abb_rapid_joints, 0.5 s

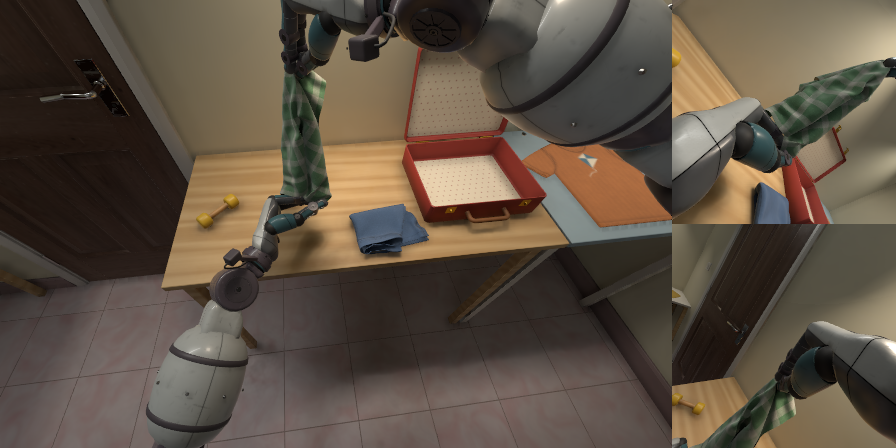R joints 96 46 -55 129 48 -58 41, 678 7 396, 40 35 -85, 65 55 53, 0, tips 18 49 153, 29 60 154, 4 57 153. L joints 19 13 -15 119 64 -21 44, 618 -9 127, 27 -96 9, -96 -27 1, 0, tips 22 -51 154, 31 -64 155, 6 -59 152. Torso joints 435. Base. Head -6 54. Camera 210 -8 599, 59 -6 -81, -10 -99 0
T_ROB_R: MoveAbsJ [95.6,46.2,-55.0,128.6,47.7,-57.6,41.0], vmax, fine, tool0;
T_ROB_R: g_MoveTo 0.0;
T_ROB_R: Set_thumb [18.0,49.0,153.4];
T_ROB_R: Set_index [29.4,59.9,154.0];
T_ROB_R: Set_middle [4.2,57.4,152.7];
T_ROB_L: MoveAbsJ [19.1,13.3,-14.9,119.3,64.0,-21.3,43.9], vmax, fine, tool0;
T_ROB_L: g_MoveTo 0.0;
T_ROB_L: Set_thumb [21.5,-50.5,153.9];
T_ROB_L: Set_index [31.4,-63.8,155.4];
T_ROB_L: Set_middle [5.5,-58.6,152.5];
Set_torso [435.0];
Set_base [0.0,0.0,0.0];
Set_head [-6.0,54.0];

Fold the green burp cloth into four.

T_ROB_R: Set_thumb [25.6,85.5,136.1];
T_ROB_R: Set_index [28.4,37.2,142.8];
T_ROB_R: Set_middle [6.5,49.5,147.9];
T_ROB_L: MoveAbsJ [19.6,15.4,-11.6,124.7,58.2,-32.3,49.8], vmax, fine, tool0;
T_ROB_L: Set_thumb [26.4,-88.0,136.3];
T_ROB_L: Set_index [27.6,-37.1,142.4];
T_ROB_L: Set_middle [6.5,-51.7,148.6];
Set_base [0.0,0.1,0.0];
